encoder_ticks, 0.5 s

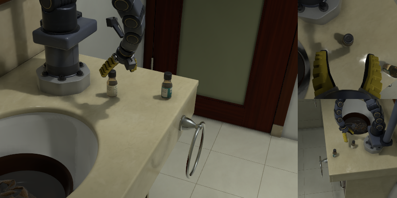R joints 14 12 30 33 122 -19 -126, 201 -27 107, -41 34 -84, 64 77 0, 63. Camera 634 -952 618, -29 81 -51, 93 37 5
2203,2187,2387,2418,3439,1830,620,63

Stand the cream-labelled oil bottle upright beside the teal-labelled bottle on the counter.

2218,2236,2316,2441,3399,1910,690,62
